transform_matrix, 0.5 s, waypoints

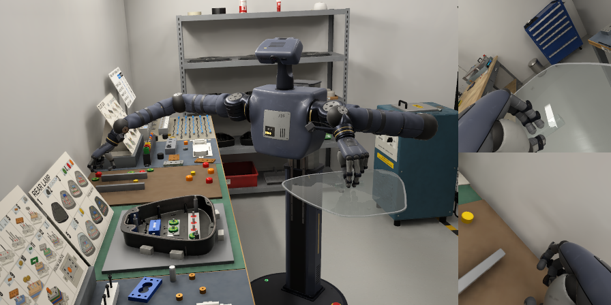R 478 -690 75, 0 1 -100, 84 -54 0, 27, tips 16 18 106, 17 76 108, 6 43 74, -10 41 66, -22 39 59. L 429 446 234, 13 14 -98, -68 -71 -19, 7, tips 15 -35 124, 23 -58 125, 5 -57 126, -10 -43 56, -22 -42 51. Base. Camera 1667 956 734, -76 -59 -29, -60 80 -4
right matrix: 0.540 0.841 0.002 0.478 0.841 -0.540 0.006 -0.690 0.006 -0.001 -1.000 0.075; gripper: 0.027; thumb: 0.016 0.018 0.106; index: 0.017 0.076 0.108; middle: 0.006 0.043 0.074; ring: -0.010 0.041 0.066; little: -0.022 0.039 0.059
left matrix: 0.719 -0.683 0.128 0.429 -0.695 -0.706 0.135 0.446 -0.002 -0.186 -0.982 0.234; gripper: 0.007; thumb: 0.015 -0.035 0.124; index: 0.023 -0.058 0.125; middle: 0.005 -0.057 0.126; ring: -0.010 -0.043 0.056; little: -0.022 -0.042 0.051
base: 0.000 0.000 0.000

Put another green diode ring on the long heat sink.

right matrix: 0.540 0.842 0.004 0.450 0.842 -0.540 0.003 -0.798 0.005 0.002 -1.000 0.071; little: -0.021 0.038 0.058
left matrix: 0.719 -0.683 0.129 0.429 -0.695 -0.706 0.137 0.446 -0.002 -0.188 -0.982 0.235; gripper: 0.000; thumb: 0.017 -0.054 0.117; index: 0.022 -0.048 0.121; middle: 0.006 -0.048 0.121; ring: -0.010 -0.043 0.055; little: -0.021 -0.041 0.052
